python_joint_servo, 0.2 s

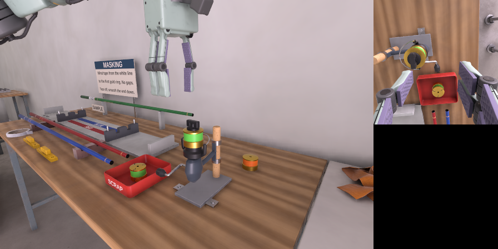R joints -37 115 72 96 63 104 37, 670 -136 272, 0 0 -100, -97 23 0, 60. Torso joints 618. Camera 345 -373 309, 80 53 -28, 54 -84 -3
arm.servo_j([-0.651, 2.000, 1.252, 1.683, 1.095, 1.808, 0.646])
arm.gripper.move(0.060)
torso.move(0.618)

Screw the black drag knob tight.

finish()
